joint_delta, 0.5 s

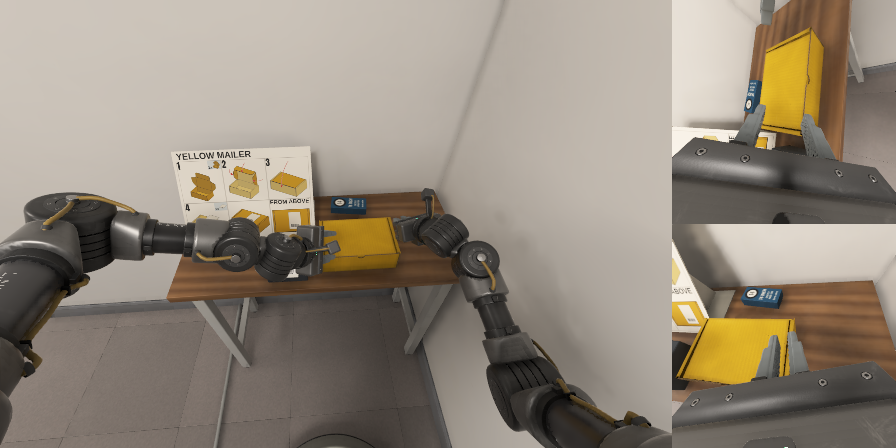R joints 23 10 -11 92 -30 -54 27, 687 -184 154, 77 24 -59, 32 -95 4, 13. L joints 74 25 -108 103 -13 -43 30, 590 15 164, 63 -48 -61, -68 4 -73, 51. Torso joints 862. Base. Head 0 47. Camera 130 1 737, 68 0 -73, 0 -100 0

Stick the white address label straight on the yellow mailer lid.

R595456532392390473528487 L339668419552986678005475 T499 B500500500
